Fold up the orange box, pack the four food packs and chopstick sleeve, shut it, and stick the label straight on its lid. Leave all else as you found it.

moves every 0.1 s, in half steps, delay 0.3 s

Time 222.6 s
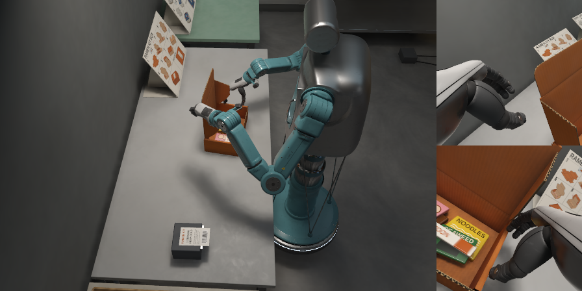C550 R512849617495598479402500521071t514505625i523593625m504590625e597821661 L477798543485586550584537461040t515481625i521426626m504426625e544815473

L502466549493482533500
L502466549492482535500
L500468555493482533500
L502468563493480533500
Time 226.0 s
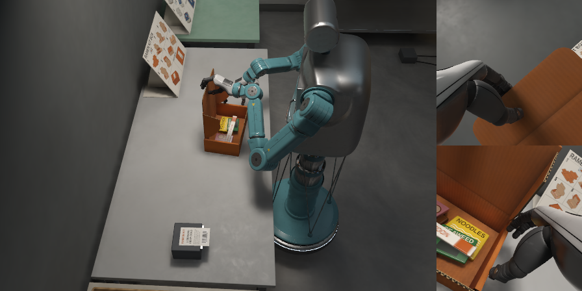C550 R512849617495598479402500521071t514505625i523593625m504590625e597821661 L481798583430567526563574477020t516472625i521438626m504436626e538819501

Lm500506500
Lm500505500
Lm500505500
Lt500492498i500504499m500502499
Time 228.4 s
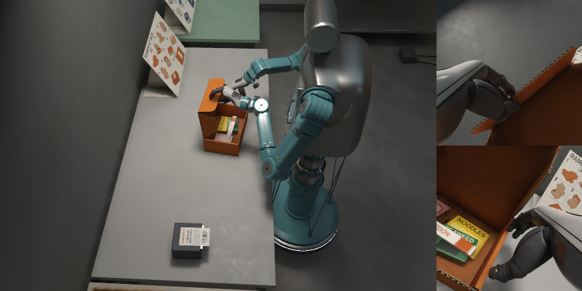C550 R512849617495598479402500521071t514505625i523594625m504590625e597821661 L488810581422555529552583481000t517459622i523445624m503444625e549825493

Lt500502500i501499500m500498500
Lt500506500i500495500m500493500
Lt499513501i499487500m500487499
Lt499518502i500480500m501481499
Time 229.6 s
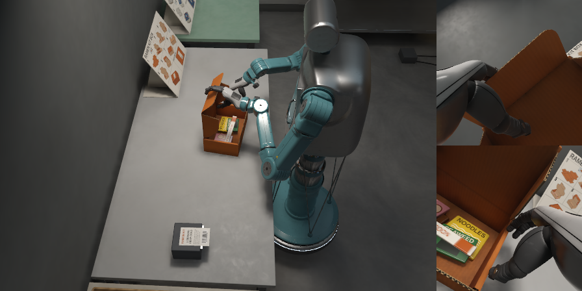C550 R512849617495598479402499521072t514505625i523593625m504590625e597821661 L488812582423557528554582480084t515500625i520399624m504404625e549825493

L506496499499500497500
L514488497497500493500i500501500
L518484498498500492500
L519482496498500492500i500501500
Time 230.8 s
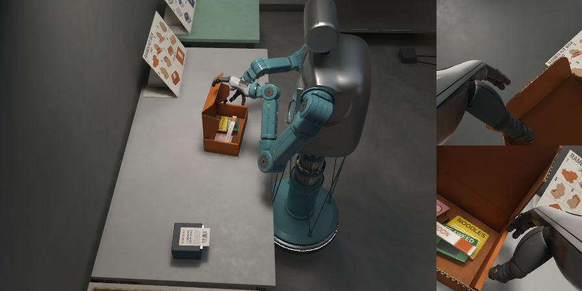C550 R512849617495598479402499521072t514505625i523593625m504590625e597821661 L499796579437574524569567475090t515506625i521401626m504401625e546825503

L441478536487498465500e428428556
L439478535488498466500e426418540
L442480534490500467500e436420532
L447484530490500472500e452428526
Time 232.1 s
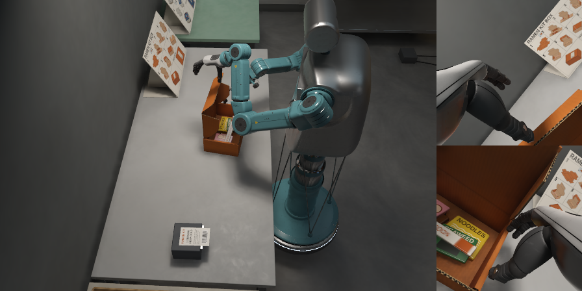C550 R512849617495598479402499521072t514505625i523593625m504590625e597821661 L482786591479597508592522467090t515506625i521401626m504401625e521797530

L504534498498500496500e491500470
Rt501500500 L514530497498500496500e491498473
L519530496498500496500e491498473
L523530494498500496500e493500474
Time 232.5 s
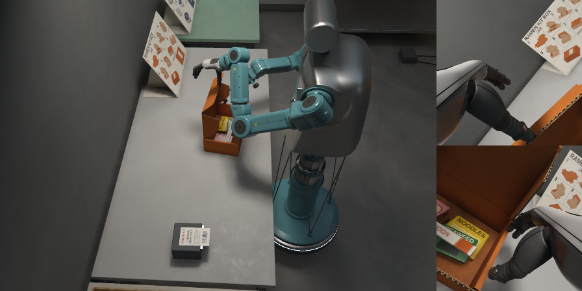C550 R512849617495598479402499521072t514505625i523593625m504590625e597821661 L482792591480598507592521467090t515506625i521401626m504401625e520798526

L523530494499500494500e492500476
L523534494499500494500e494500477
L522538495497500493500e495500475
L524542496497500493500e496498476
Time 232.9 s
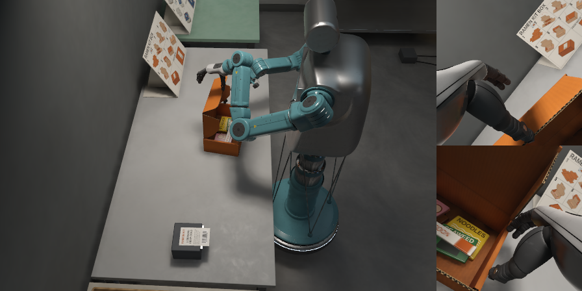C550 R512849617495598479402499521072t514505625i523593625m504590625e597821661 L486797590482598505593519467090t515506625i521401626m504401625e518798521

L522544495499500494500t499499500e496498476
L521546497497500493500e496500476
L517550496497500493500e497500479
L516554498498500492500e497500479
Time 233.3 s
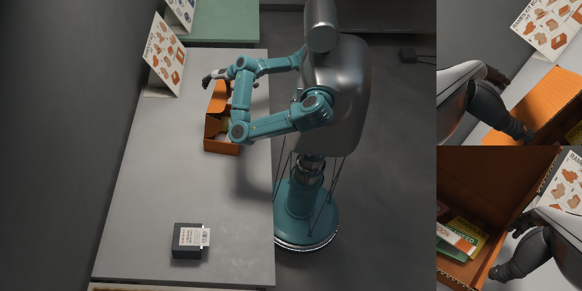C550 R512849617495598479402500521072t514505625i523593625m504590625e597821661 L492804589486599504593514467090t516506625i521401626m504401625e517797516

L514558497497500491500t499498500e499500480
L507558500497500491500e503508485
L502560501497500491500
L496560502497502491500t500499500
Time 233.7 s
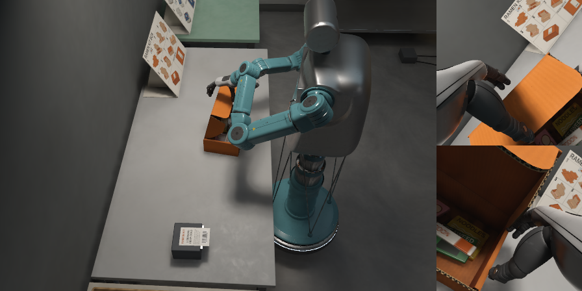C550 R512849617495598479402499521072t514505625i523593625m504590625e597821661 L497814588491600502594509467091t515506624i521401626m504401625e516797511

L492554502498502492500
L492536502
Lt500496501
Lt500493502
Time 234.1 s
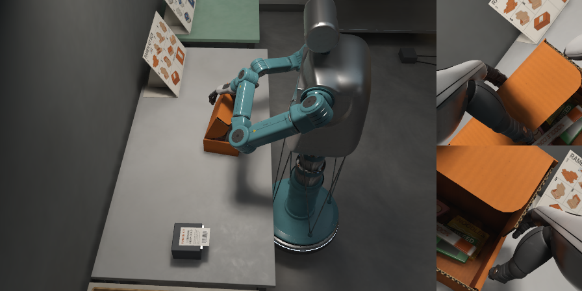C550 R512849617495598479402499521072t514505625i523593625m504590625e597821661 L499826587498600499594501467090t515506624i521401626m504401625e517800509

Lt500491502
L493504500t500490502
L492508502498500496500t500489502
L489516502494500484500t499488503
R502526501500500488500 L487522506490500475500t499488503
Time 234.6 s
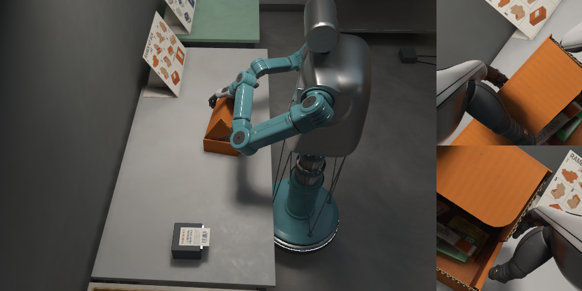C550 R512849617495598479402499521072t514505625i523593625m504590625e597821661 L499830587501600499594499466096t515511623i521401626m504401625e519801509

R499510502500500496500 L487526506491502470500t499487503
R502492511500500500500 L488520504494502477500t500485503
R509472530t500499500i499497500 L493510503
R512462555503498499500i500499500 L506510499503500507500t503488502i500502500
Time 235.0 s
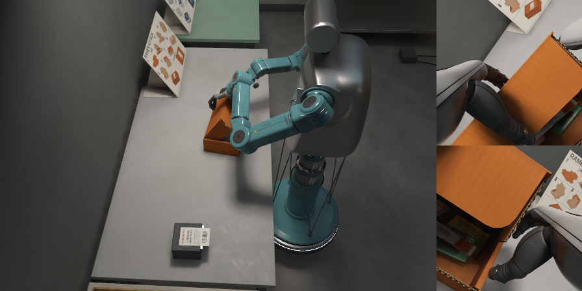C550 R512849617495598479402499521072t514505625i523594625m504590625e597821661 L499831587509599496594490467095t515510623i521401626m504401625e518801511

R508468576509494504500 L515522495508500522500
R498482587516488508500 L520530494514500530500i500504501m500502501e518526461
R490494586523486512500 L522532492519500534500t503489502
R484502580525486514500 L519532493523500531500i500505501
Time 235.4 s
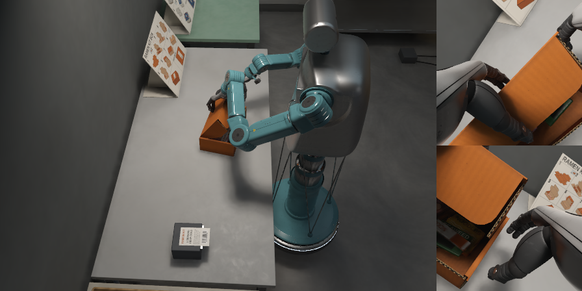C550 R513844623493598480402497521071t515504625i521590625m504590625e599819666 L499834588520598493592478466092t513505624i521398625m504399625e518801512

R484504568523488512500 L516532494525500528500t503490502m500503501
R489504550518490509500 L516532494529502526500i500506501
L514532493530502524500m500504500
R498500506 L513532494530504524500t502491501i500506501
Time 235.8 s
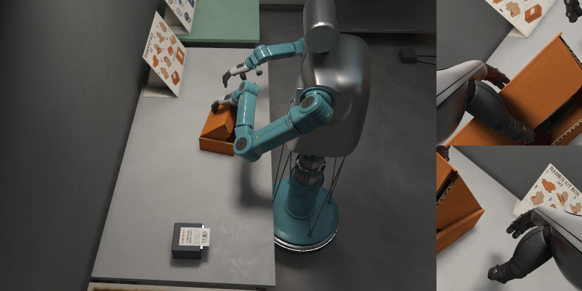C550 R512842641486599494401487511071t515504625i521590625m504590625e605810677 L502840587498600505594504465091t515505625i521398625m504399625e523807503

L510532495530506524500m500505500e539520451
L509526497523506520500t502492501
Lt501493501i499505501m500506500
Lt501494501m500507501
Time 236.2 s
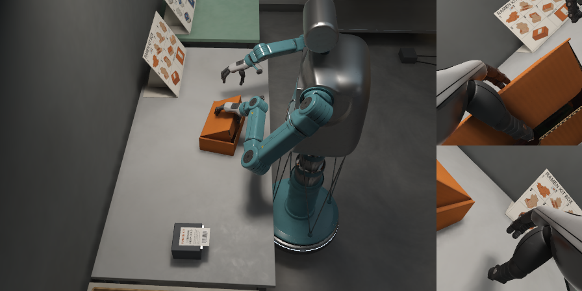C550 R510843647483598501402483505071t515504625i521590625m504590625e607807680 L504845586482596522591525467090t515504625i521400625m504398625e531813492

L501504503t501495501
Lt501495501i500505502m500508501
Lt501496501
Lm500508501
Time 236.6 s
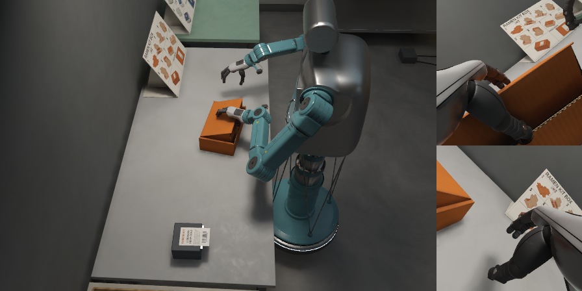C550 R510842647483598501402483505071t515504625i521590625m504590625e607807680 L505848585473590535586539468088t515503625i521401625m504398625e534814487

R500502500 L501504503501500498500t501496501m500508501
Lt501497501m501508501
Lt501497500i500503500m501508500
R502500501 Lt501498500i500501500m500505500
Lt500494501i500502500m500503500
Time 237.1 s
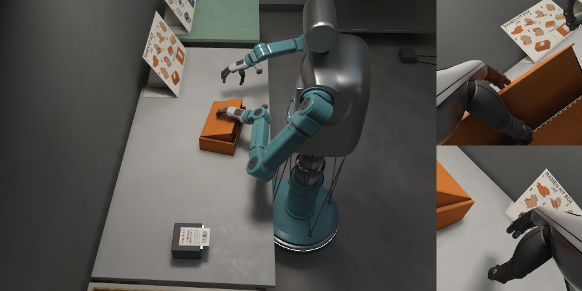C550 R510843647483598501402483505071t515504625i521590625m504590625e607807680 L505848586472589535586540468088t515504625i521402626m504399625e535815487

Li500502501m500502500
hold
L501502503496500495500t501496501
L501500503487500487500i500504501m500504501
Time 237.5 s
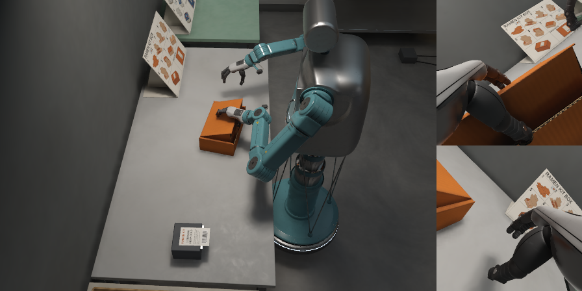C550 R510843647483598501402483505071t515504625i521590625m504590625e607807680 L505848586472589536586539469089t515504625i521401626m504399625e535815487

L501498503477502480500m500505501
L501498503473502475500
L502498504471500474500t500498500
L502498504470500473500
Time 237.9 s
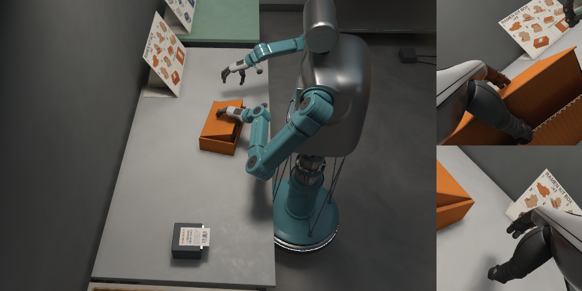C550 R510843647483598501402483505071t515504625i521590625m504590625e607807680 L505848585477592531588533467087t515502625i521401626m504398625e534814488

L505500503470500473500t499494501m500505501e470480550
L508504503470500473500t499492502
L512510500474500474500t499491502i500505501m500507501
L514518497482500476500t500491501i500506501
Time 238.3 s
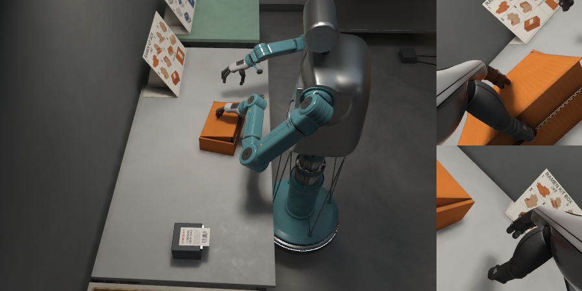C550 R510843647483598501402483505071t515504625i521590625m504590625e607807680 L506847585492599512592512462091t516505625i521401626m504396625e528811496

L513522494489500484500t500493501i500505501
L514524493493500486500t500495500m500505501
L518528490493500486500t500511498i500496499m500503501
Li500496498m500505501
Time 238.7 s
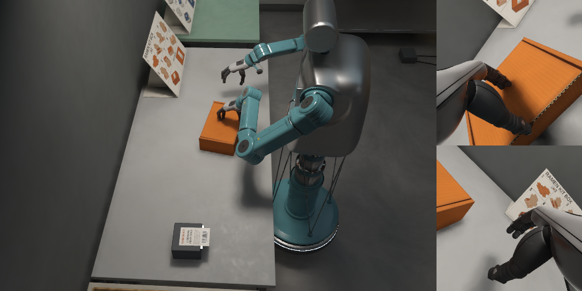C550 R510842647483598501402483505071t515504625i521590625m504590625e607807680 L508848585506600498592493462078t515495627i521405627m504398625e525809503

Lt500511498m501508502
L509528494m501511503
Lm501513504
Li500501500m501515504
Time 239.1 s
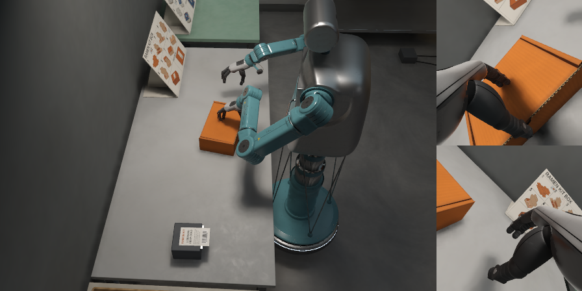C550 R511843647482598501402482505071t515504625i521590625m504590625e607807680 L510848584507600497592492463092t515503625i521399625m504392623e525809504

Li500502501m501517505
Lm501518504
Lm500519504
L499500502500500500500m500520504
Lm500521504
L498502499m500516502
Lm500504500
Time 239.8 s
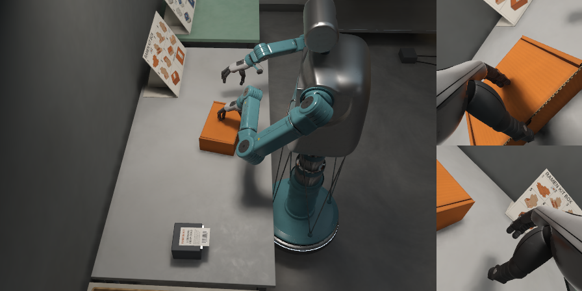C550 R511843647483598501402482505071t515504625i521590625m504590625e607807680 L510848584506600497592493463093t515506624i521401625m504394624e525809504

Lm500500499
L500504500m500497499
L499502502m500495499
L496500502500500496500m500493500
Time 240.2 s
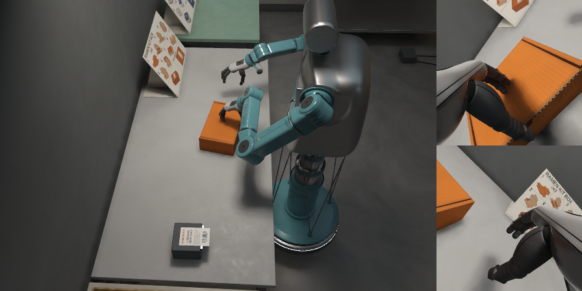C550 R510842647483598501402483505071t515504625i521590625m504590625e607807680 L509848584505600497593494463084t515506624i521401625m504412627e525809504

L499508502500500493500m500492500
L504518498497500491500m500491500
L512524493493502488500m500490500
L514530493494502487500m500490500
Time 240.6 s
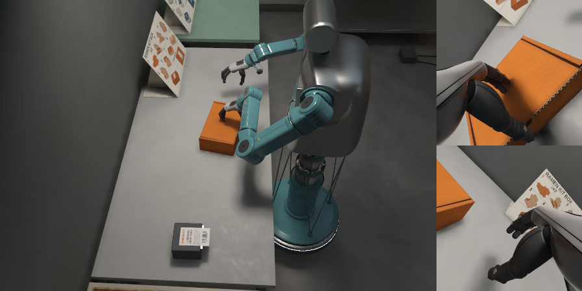C550 R510842647483598501402482505071t515504625i521590625m504590625e607807680 L509848584507600497592493463086t515506624i521401625m504409626e525809504

L513530492m501490501
L510530492495500490500m501491501
Li501506501m501492502
Li500507502m501492503
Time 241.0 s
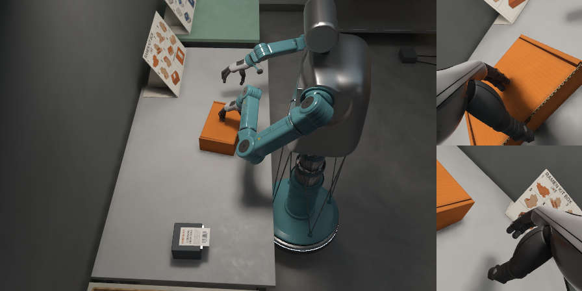C550 R511842647482598501402482505071t515504625i521590625m504590625e607807680 L510848584510599496592490462090t515506624i521397625m504404624e525809504

Li500508502
Lm501492503
Li500506501m501491503
hold
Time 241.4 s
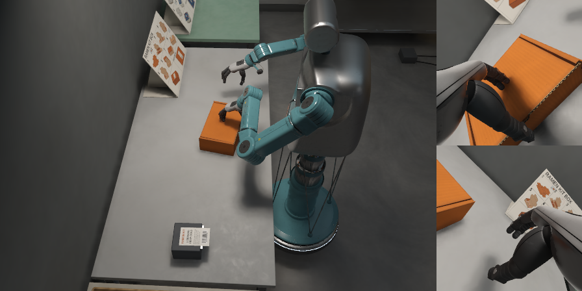C550 R511842647482598501402482505071t515504625i521590625m504590625e607807680 L511848584509600496592490463091t515506624i521397624m504402623e525809504

Li500504501
Li500501500
Lt500499500i500499499m501496502
R501500517500498500500 L501522498495500490500t500498500i500498499m500500501
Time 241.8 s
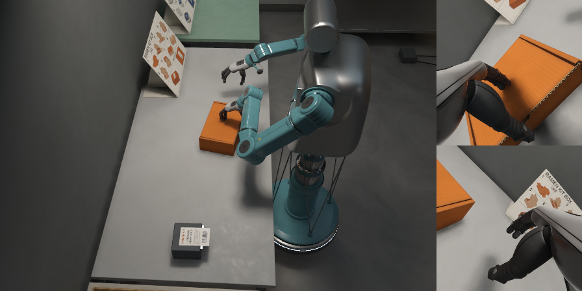C550 R511842647482598501402482505071t515504625i521590625m504590625e607807680 L511848584508600496592491463088t515506624i521404626m504401625e525809504

R504494538499494502500 L494506501497500493500t500487502i500505501m500505501
R510488559500488504500 L494486501499500494500t501472501i499516502m500511501
R516486570500486504500 L497462501t501460498i499525501m500515500
R527488561500484507500 L499446502t501470496i499519499m500512499
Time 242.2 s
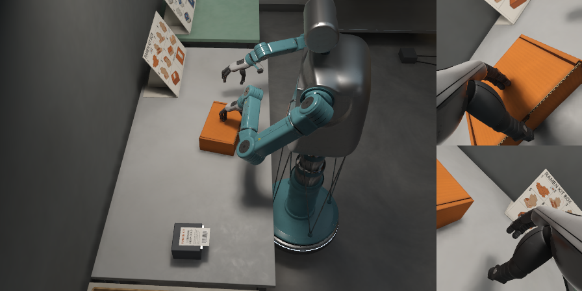C550 R511842650482598501402482504071t515504625i521590625m504590625e608806680 L511848584508600496593491463086t515504625i521404625m504401625e525809504

R537492536499480509500 L499446502t499522499i501486498m500494500e482478510
R529498514498482506500 L499464502t499533500e484482506
R512500503 L500484500i501482499
hold
